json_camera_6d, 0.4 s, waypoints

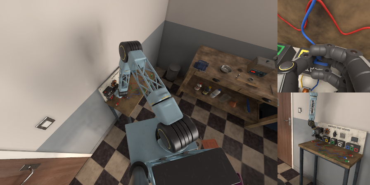R -250 4 1259, -33 3 94, -58 78 -23, 11, tips 0 -30 180, 30 -18 147, 0 4 171, -30 -18 150. Base. Head -13 58. Camera 1139, 0 -52 -85
{"arm": {"position": [-0.250, 0.004, 1.259], "rotation": [0.742, 0.625, 0.242, -0.581, 0.780, -0.231], "gripper": 0.011, "thumb": [0.000, -0.030, 0.180], "index": [0.030, -0.018, 0.147], "middle": [0.000, 0.004, 0.171], "ring": [-0.030, -0.018, 0.150]}, "base": [0.000, 0.000, 0.000], "head": [-0.222, 1.021]}

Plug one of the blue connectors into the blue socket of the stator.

{"arm": {"position": [-0.253, 0.001, 1.260], "rotation": [0.743, 0.624, 0.243, -0.580, 0.781, -0.231], "gripper": 0.000, "thumb": [0.000, -0.014, 0.175], "index": [0.030, -0.017, 0.147], "middle": [0.000, -0.012, 0.161], "ring": [-0.030, -0.018, 0.150]}, "base": [0.000, 0.000, 0.000], "head": [-0.222, 1.021]}
